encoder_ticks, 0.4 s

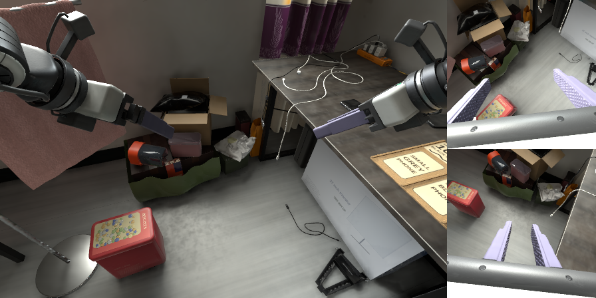R joints 52 43 -25 113 -111 95 6, 530 -191 151, 47 40 -79, 64 -77 0, 39. L joints 63 56 -41 129 -114 93 44, 493 217 162, 59 -16 -79, -26 -97 0, 128. Torso joints 212. Base. Head 5 44. Camera 152 7 435, 72 6 -69, 9 -100 0
2638,2540,1768,3335,790,3124,2114,39,2766,2687,1580,3510,745,3108,2544,128,212,0,0,2048,2104,2548

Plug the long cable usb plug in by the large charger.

2638,2540,1768,3334,790,3124,2114,39,2766,2687,1580,3510,745,3107,2544,128,212,111,0,2048,2105,2547
